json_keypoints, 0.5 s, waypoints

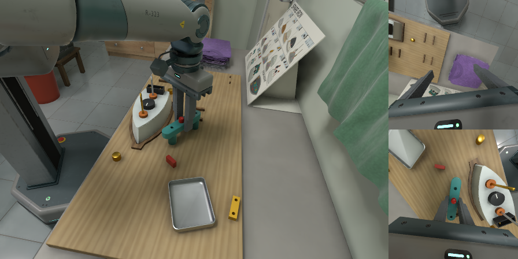R 510 -460 64, 0 0 -100, -50 87 0, 27. L 660 -14 263, 0 0 -100, 0 100 0, 128. Base. Camera 394 -882 448, 24 69 -68, 96 -28 6
{"right": {"points": [509.5, -460.3, 184.5, 521.2, -480.8, 64.5, 497.9, -440.0, 64.5]}, "left": {"points": [660.4, -14.1, 383.0, 660.1, 60.0, 263.1, 660.2, -88.0, 262.9]}, "base": [0.0, 0.0, 0.000]}

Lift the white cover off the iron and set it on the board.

{"right": {"points": [509.5, -460.7, 189.3, 525.5, -489.4, 69.3, 492.7, -432.1, 69.4]}, "left": {"points": [660.7, -14.5, 382.6, 660.4, 59.6, 262.7, 660.5, -88.4, 262.6]}, "base": [-0.2, -0.4, 0.000]}
